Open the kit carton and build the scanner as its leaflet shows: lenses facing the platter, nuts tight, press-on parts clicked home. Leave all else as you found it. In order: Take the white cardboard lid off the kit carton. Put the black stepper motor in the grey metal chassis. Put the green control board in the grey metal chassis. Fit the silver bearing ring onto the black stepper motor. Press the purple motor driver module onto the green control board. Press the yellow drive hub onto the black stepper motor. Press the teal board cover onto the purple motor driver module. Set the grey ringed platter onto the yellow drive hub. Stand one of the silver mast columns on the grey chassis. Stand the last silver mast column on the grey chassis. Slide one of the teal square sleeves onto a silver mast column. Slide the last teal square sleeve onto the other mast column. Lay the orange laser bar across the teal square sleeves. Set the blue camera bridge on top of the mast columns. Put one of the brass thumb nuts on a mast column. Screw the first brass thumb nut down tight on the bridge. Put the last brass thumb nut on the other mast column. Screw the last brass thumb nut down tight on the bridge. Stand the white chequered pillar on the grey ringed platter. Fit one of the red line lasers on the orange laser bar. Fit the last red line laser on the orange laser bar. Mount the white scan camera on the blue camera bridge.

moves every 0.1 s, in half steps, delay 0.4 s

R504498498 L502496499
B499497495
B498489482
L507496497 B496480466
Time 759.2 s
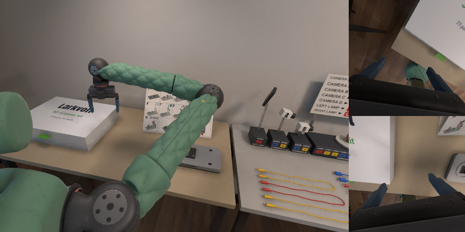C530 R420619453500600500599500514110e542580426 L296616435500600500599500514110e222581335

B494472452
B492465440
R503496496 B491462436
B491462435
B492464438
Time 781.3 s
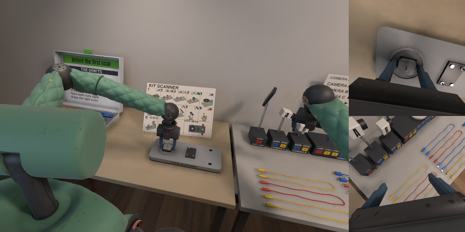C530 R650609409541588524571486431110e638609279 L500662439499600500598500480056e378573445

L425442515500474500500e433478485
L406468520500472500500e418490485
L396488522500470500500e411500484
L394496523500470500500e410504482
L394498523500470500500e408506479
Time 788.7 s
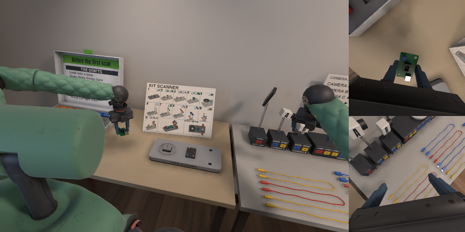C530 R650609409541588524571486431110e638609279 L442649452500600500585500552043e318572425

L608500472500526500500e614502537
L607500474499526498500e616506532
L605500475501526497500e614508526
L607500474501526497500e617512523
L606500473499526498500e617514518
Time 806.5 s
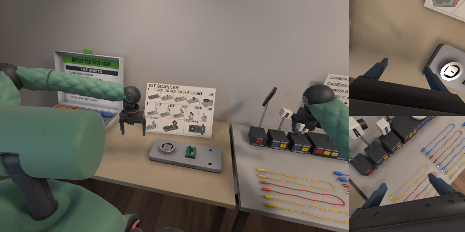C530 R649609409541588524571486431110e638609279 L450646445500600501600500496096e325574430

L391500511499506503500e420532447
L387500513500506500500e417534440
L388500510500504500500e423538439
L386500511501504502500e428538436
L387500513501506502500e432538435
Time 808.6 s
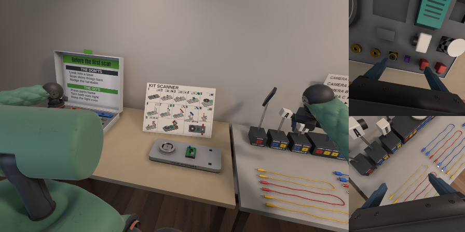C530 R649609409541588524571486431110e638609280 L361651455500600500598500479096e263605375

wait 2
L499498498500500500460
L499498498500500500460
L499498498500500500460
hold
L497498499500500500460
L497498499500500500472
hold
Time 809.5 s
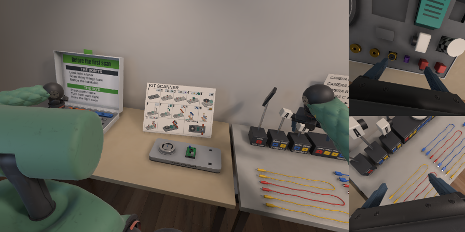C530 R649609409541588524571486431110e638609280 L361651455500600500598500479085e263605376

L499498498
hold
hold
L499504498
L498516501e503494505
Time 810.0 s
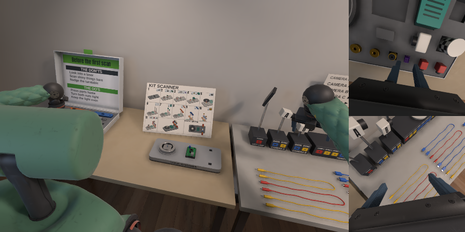C530 R649609409541588524571486431110e638609280 L361651455500600500598500479028e263605376

L498530501
L497540499
L498542496
L499528498
L497514499
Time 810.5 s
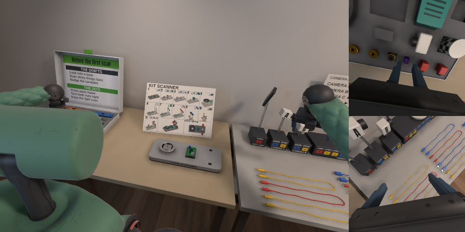C530 R649609409541588524571486431110e638609280 L361654455500600500598500479028e263605376

hold
hold
hold
L499498498500500500480
hold
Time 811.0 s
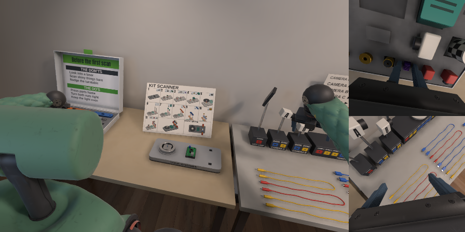C530 R649609409541588524571486431110e638609280 L361662455500600500598500479028e263607376

hold
hold
hold
hold
L499488498
L499470498
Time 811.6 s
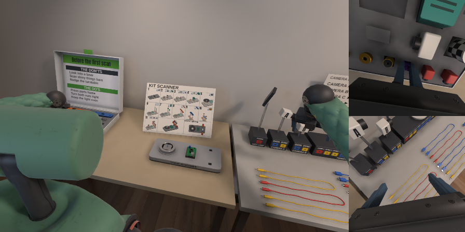C530 R649609409541588524571486431110e638609280 L361661455500600500598500479013e263607376

L510448498
L529424495
L558426491e531456547
L584454487e543450564
L601482484e552454573
L609494482e561454580
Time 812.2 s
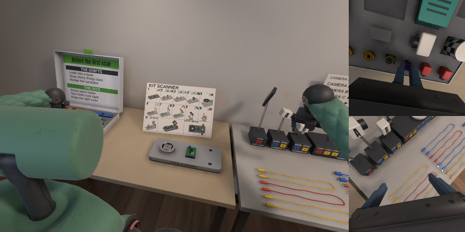C530 R649609409541588524571486431110e638609280 L363654455500600500598500479013e264604378

L607498483
L607500483
L607502483
L605500484e581460575
L605500484
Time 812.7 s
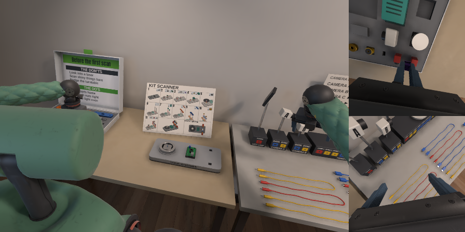C530 R650609409541588524571486431110e638609280 L385645452499600500598501479013e274593392

L609498482502500499500
L606502481e595474571
L607500483e599472566
L607500483e607476563
L607500483e607482558
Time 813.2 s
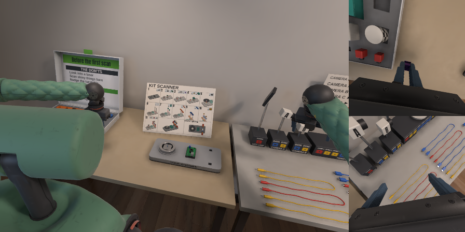C530 R649609409541588524571486431110e638609280 L415646448499600500598501479013e294583412

L605500484e609484553
L605500484e611486550
L607498483e613488544
L609498482e618492540
L607500483e618494535
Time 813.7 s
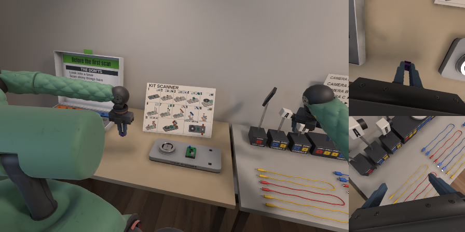C530 R650609409541588524571486431110e638609280 L448647444499600500598501479013e326574431

L607500483e620496530
L607500483e620500526
L607500483e619504519
L607498483e619504515
L609498482e620508510
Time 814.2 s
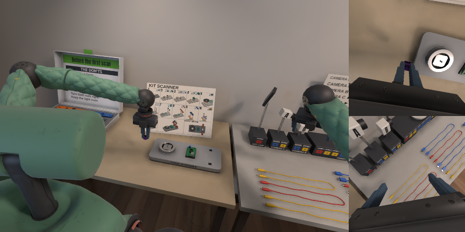C530 R650609409541588524571486431110e638609279 L474647440499600500598501479013e350571439

L609498482e620510506
L607502483e620514502
L597504486e609514498
L584510487
L558516491
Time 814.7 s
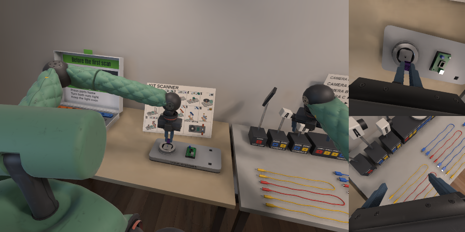C530 R650609409541588524571486431110e638609280 L507648436499600500598501479013e386570443

L532522494
L512518497
hold
hold
hold
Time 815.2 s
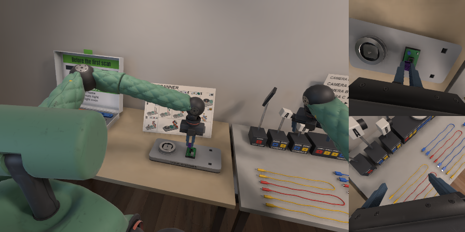C530 R650609409541588524571486431110e638609280 L530652433499600500598501479013e406573443

hold
hold
hold
L496496500
hold
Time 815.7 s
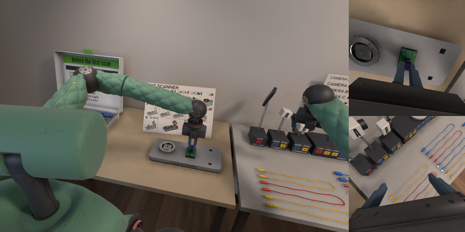C530 R650609409541588524571486431110e638609280 L531654433500600500598500479013e406574443

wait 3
L497500499
L497504499
L497506499
L497506499
L497506499
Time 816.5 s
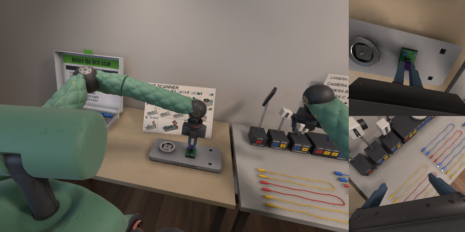C530 R650609409541588524571486431110e638609280 L530653433500600500598500479013e406574443

L497508499
L497510499
L497512499
L497516499
L497520499
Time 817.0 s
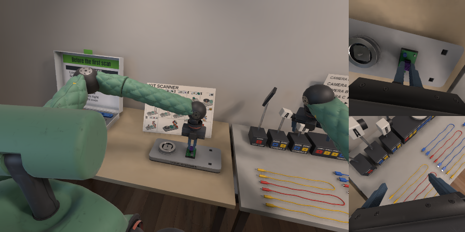C530 R650609409541588524571486431110e638609280 L530656433500600500598500479013e406575444

L497522499
L497518499e515508500
Le515508500
hold
hold
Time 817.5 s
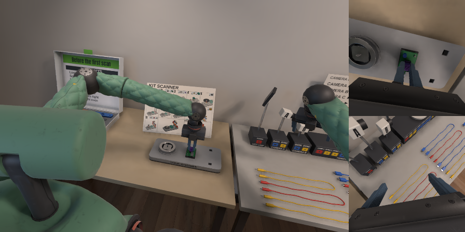C530 R650609409541588524571486431110e638609280 L530657433500600500598500479013e407576444

hold
L497508499500500500525
L497496499
L497474499
L493450499
L471430498502502499500
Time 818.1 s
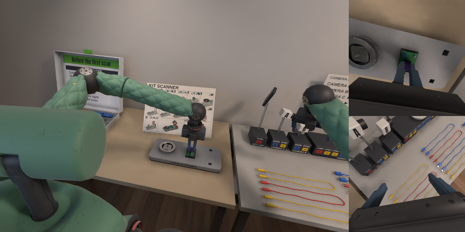C530 R649609409541588524571486431110e638609280 L530657433500600500598500479013e407575443

L442426503502504499500e452468496
L417448510500504500500
L398476514500504500500
L392498515498504501500e409510507
L388502515498504501500e404508503
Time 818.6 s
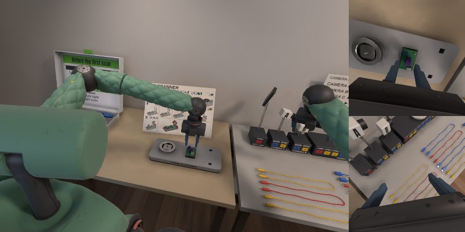C530 R650609409541588524571486431110e638609280 L528649434500600500598500479038e403572443

L391504513500504500500e407512499
L389504512501506502500e403516496
L387504513e404518492
L388502515498504501500e401518487
L388504515500504500500e399520483
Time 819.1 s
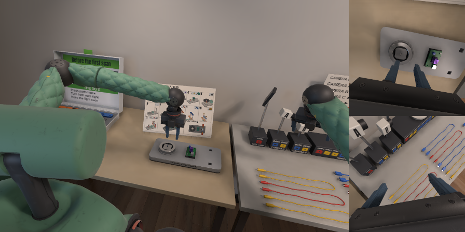C530 R649609409541588524571486431110e638609280 L499643437500600500597500475038e371568442

L391504513500504500500e407522480
L391504513500504500500e407524475
L390504514498504501500e404526470
L390504514499504503500e407526466
L388504515501504502500e407530462
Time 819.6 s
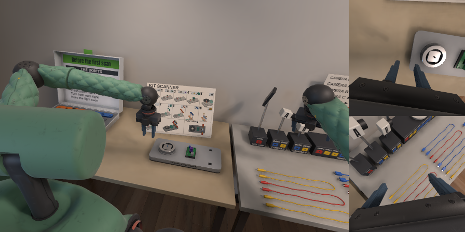C530 R649609409541588524571486431110e638609279 L470644441500600501596500471038e341572437

L390504514500506500500e406528455
L390504514e414528452
L388504515501504502500e415534449
L390504514501504502500e417534446
L391504513500504500500e423536443
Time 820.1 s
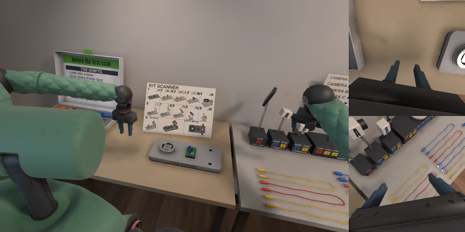C530 R649609409541588524571486431110e638609279 L440646445500600501594500467038e313579425

L391504513500504500500e426534440
L390504514500504500500e431534437
L390504514501504502500e435536436
L391504513501504502500e442536437
L390504514498504501500e443536434
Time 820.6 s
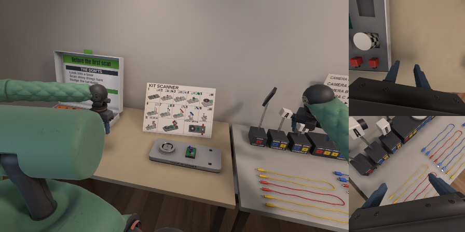C530 R649609409541588524571486431110e638609279 L414647449500600501593500463038e292586411

L390504514498504501500
L392506515501504502500
L391506513501504502500
L391506513500504500500
L406514511500504500500
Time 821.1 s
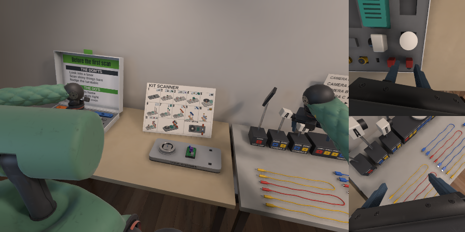C530 R649609409541588524571486431110e638609279 L381649453500600500591500459038e270599387

L425522510
L454528506501502502500
L477528502
L493516499
hold
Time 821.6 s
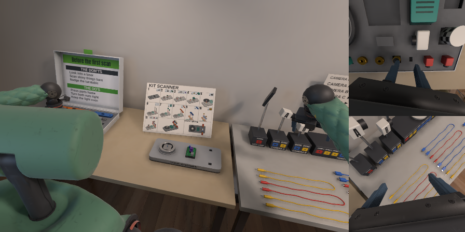C530 R649609409541588524571486431110e638609279 L356652456501600500590500456038e261607373

hold
L499498498
hold
hold
hold
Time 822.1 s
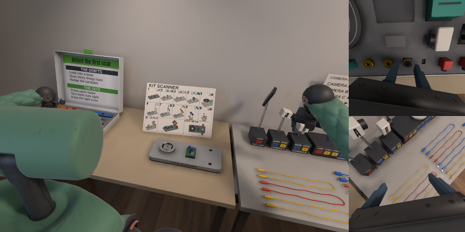C530 R649609409541588524571486431110e638609280 L349657457500600500589500455038e259610369

hold
L501498497
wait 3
L498510501
L498520501
hold
hold
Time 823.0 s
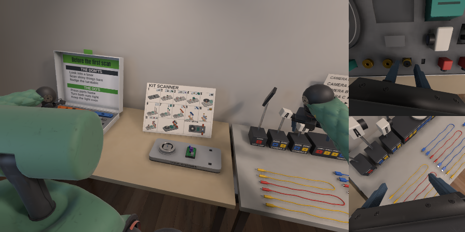C530 R649609409541588524571486431110e638609280 L350657457500600500589500455038e260610369

L499502498
L499508498
L499508498
Le503492505
hold
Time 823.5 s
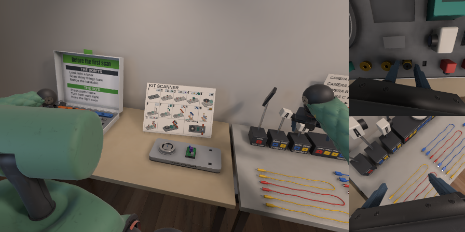C530 R649609409541588524571486431110e638609280 L349660457500600500589500455038e260611369

L499496498
L499498498500500500477
L499498498
hold
hold
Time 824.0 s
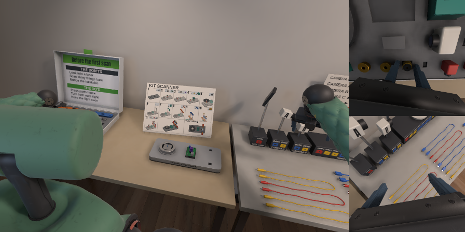C530 R649609409541588524571486431110e638609280 L350662457500600500589500455038e260610369

hold
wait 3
L499494498
L499478498500500500492
L504460498
L529442495500496500500
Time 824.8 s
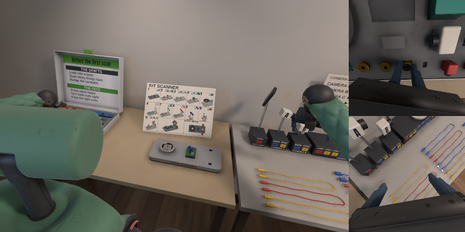C530 R649609409541588524571486431110e638609280 L350662457500600500589500455023e260610369

L558434491500492500500
L584452487500490500500e532458560
L602478486499490498500e542456571
L612490485500490500500e551456582
L613496483500490500500e557460584
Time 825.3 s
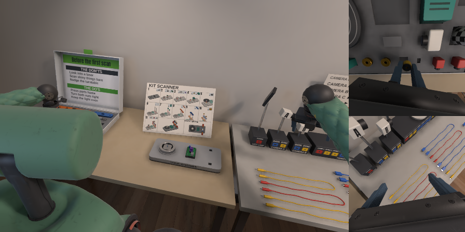C530 R649608409541588524571486431110e638609279 L356651457500600501591501458023e262607373

L607498483499490498500e559460579
L610498484499490498500e564462581
L610496484499488498500e574462583
L611496483501488497500e577464579
L610496484501490497500e582464577
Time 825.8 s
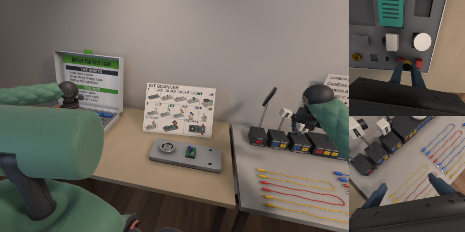C530 R649609409541588524571486431110e638609280 L385648453499600500594501467023e275595393

L605498484500490500500e586468575
L608496485500490500500e595468575
L611498483501490497500e599472571
L608498485501490497500e598474564
L608496485499490498500e604476562
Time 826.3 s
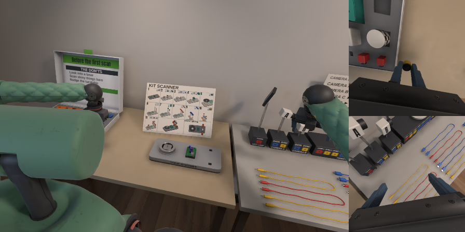C530 R650609409541588524571486431110e638609279 L415648449499600500597501477023e295585413

L608496485500490500500e608476558
L607498483502490499500e613482553
L608496485501488497500e611486548
L610496484501488497500e615486543
L605496484500490500500e616488536
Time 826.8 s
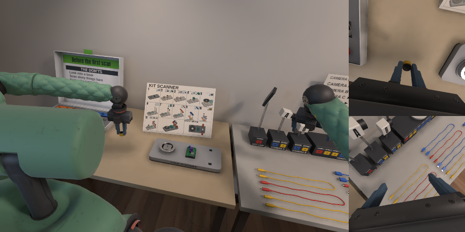C530 R650609409541588524571486431110e638609279 L443647446499600499599501485023e316578427

L607496483500490500500e619492533
L610496484501490497500e621494527
L606498486501490497500e614496522
L594504485501490497500e608504518
L574510488502492499500e584510514
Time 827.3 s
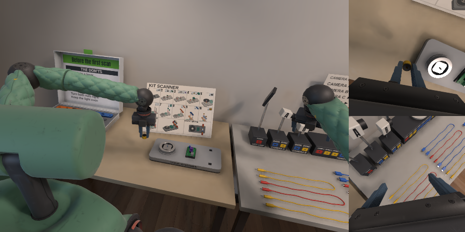C530 R650609409541588524571486431110e638609279 L473647442499600500600501496023e345572438

L543518493e558514511
L522522496499496498500e537518509
L505514497499498498500
hold
hold
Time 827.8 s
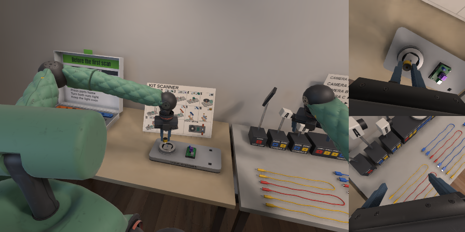C530 R650609409541588524571486431110e638609280 L499650439499600500600501504023e374571443

hold
hold
hold
hold
L496496500
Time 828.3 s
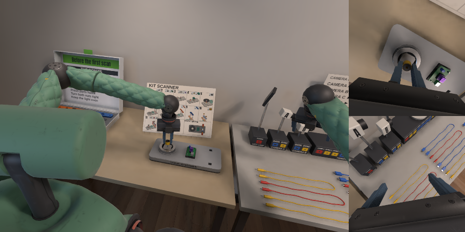C530 R650609409541588524571486431110e638609279 L500652439500600500600500505023e375572444

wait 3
L499498498
L499500498
L499502498
L499506498
L497506499
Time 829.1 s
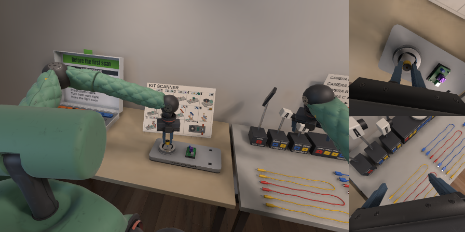C530 R649609409541588524571486431110e638609280 L500652439500600500600500505023e375572444

L497508499
L497508499
L498508496
L496506497
L497506499
